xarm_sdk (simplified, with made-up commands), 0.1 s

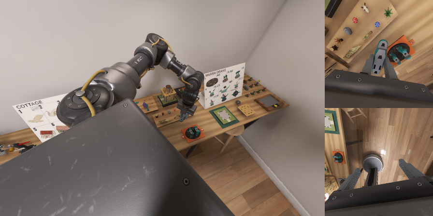R 513 -279 449, 0 0 -100, 0 -100 0, 110. L 469 276 142, 0 0 -100, 29 -96 0, 29. Base. Head 50 53. Camera 97 58 760, 39 47 -80, 77 -64 0
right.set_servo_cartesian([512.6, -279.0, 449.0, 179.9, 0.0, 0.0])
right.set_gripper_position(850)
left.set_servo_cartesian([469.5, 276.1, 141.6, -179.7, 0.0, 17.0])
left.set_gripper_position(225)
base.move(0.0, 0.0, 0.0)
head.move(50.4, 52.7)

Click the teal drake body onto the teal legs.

right.set_servo_cartesian([512.9, -279.7, 448.8, 180.0, 0.0, 0.0])
left.set_servo_cartesian([478.5, 220.8, 130.4, -179.7, 0.0, -3.5])
left.set_gripper_position(3)
base.move(-0.1, 0.0, 0.0)
